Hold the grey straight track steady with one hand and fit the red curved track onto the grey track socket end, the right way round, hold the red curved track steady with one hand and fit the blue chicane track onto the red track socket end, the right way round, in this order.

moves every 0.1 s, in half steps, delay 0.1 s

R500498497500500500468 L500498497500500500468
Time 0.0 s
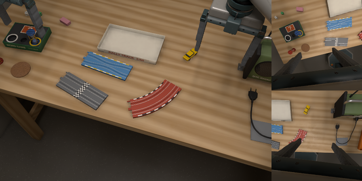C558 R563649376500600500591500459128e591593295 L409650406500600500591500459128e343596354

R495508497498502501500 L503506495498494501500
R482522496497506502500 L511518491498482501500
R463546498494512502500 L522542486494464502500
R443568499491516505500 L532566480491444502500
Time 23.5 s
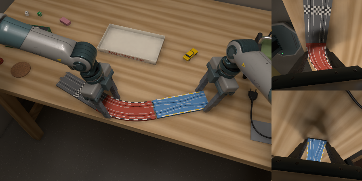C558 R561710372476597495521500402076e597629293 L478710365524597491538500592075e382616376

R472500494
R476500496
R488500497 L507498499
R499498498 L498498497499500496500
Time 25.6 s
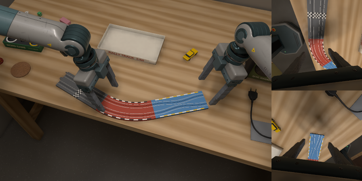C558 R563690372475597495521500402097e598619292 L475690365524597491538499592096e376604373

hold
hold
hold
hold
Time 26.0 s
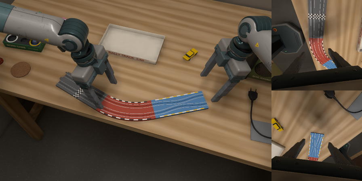C558 R563688372475597494521500402097e598619292 L475688366524597491538500592096e376604373

L499498498
hold
hold
hold
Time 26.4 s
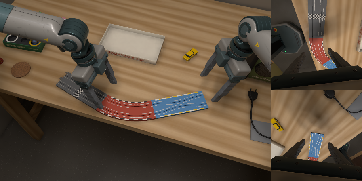C558 R563688372475597495521500402097e598619292 L475688366524597491538500592096e376604373

hold
hold
hold
hold
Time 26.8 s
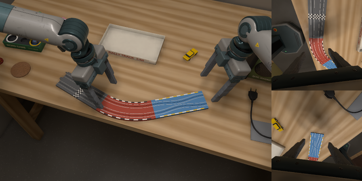C558 R563688372475597495521500402097e598619292 L475688366524597491538500592096e376604373

done
